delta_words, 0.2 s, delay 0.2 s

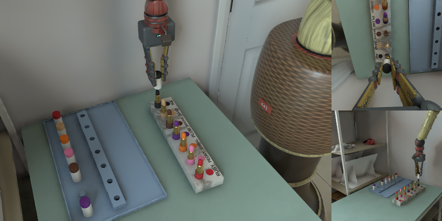R -26 552 772, 0 100 1, -93 0 -37, 21. Base. Camera 1480, 0 67 74, 100 0 0

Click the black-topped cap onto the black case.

R down 7 near 2 tipaway 0 close 21 B500500500
